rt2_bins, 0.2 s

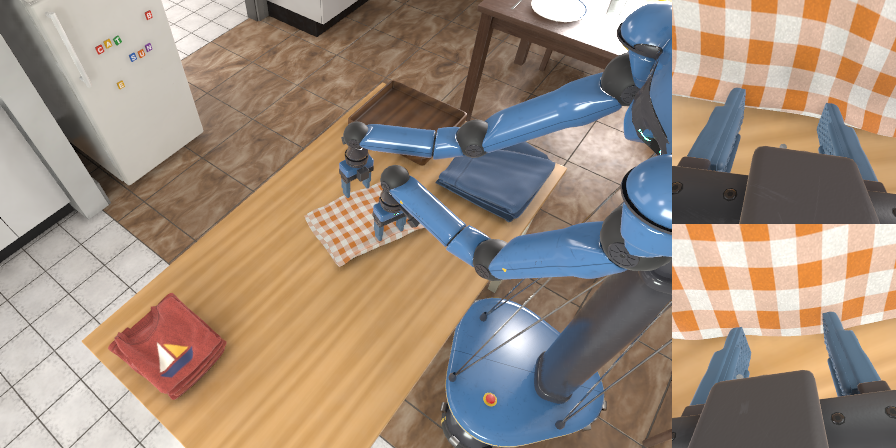R 676 -170 44, 0 0 -100, 65 76 0, 63. L 535 -38 44, 0 1 -100, -70 -71 0, 62. Base. Camera 396 805 1213, 20 -56 -80, -95 -31 -2

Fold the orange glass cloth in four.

0 129 129 120 127 128 125 85 129 127 120 127 128 127 86 128 128 128
